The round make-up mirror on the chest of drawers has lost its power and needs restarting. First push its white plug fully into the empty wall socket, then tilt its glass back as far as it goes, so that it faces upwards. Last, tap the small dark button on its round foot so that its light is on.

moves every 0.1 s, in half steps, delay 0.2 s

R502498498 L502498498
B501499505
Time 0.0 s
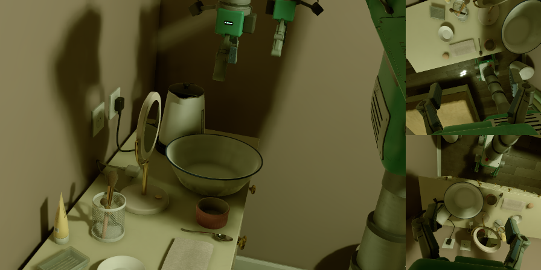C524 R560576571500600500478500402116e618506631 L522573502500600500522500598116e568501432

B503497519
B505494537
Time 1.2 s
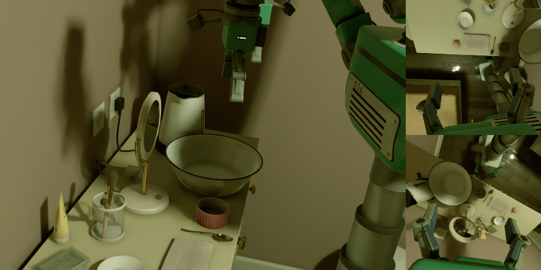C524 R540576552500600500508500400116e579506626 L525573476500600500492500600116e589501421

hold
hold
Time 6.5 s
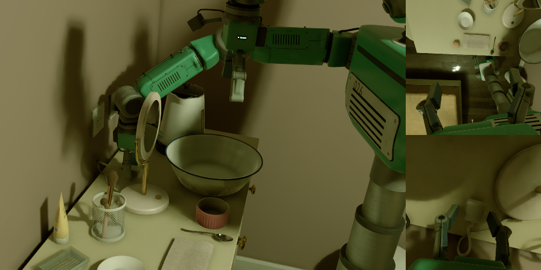C524 R467679577506600505484506401058e534583600 L524573475500600500493500600116e589501421

hold
R504496501500500502460
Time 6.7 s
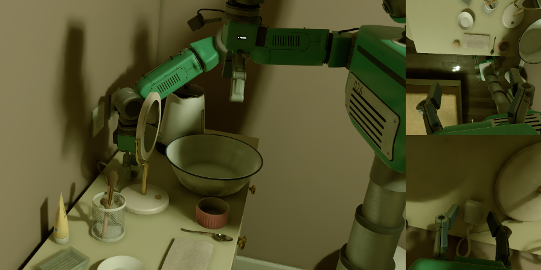C524 R467680577506600505484506402058e534583600 L524573476500600500493500600116e589501421

R504496501500500502460
R504496499500500500460
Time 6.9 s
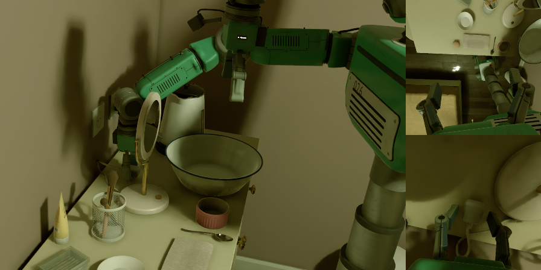C524 R467680577506600505484506402058e534583600 L524573475500600500493500600116e589501421

hold
hold
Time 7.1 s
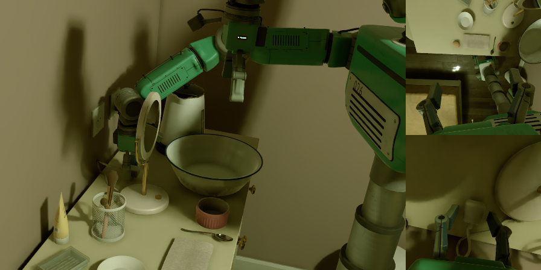C524 R467680577505600505484506402058e534583600 L525573475500600500493500600116e589501421

R502496502500500500460
R504496501500500500490
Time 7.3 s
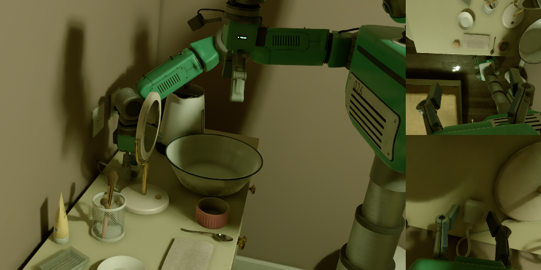C524 R467680577505600505484506402049e534583600 L525573475500600500493500600116e589501421

R504496499500500500490
R504496499500500500490
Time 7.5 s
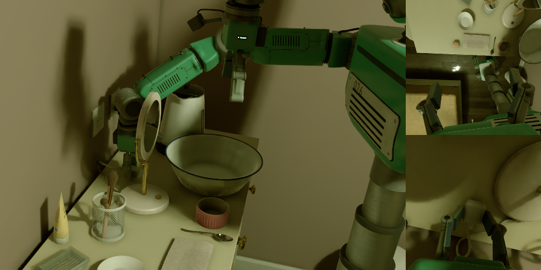C524 R467680577505600505484506402036e534583600 L524573475500600500493500600116e589501421

hold
hold
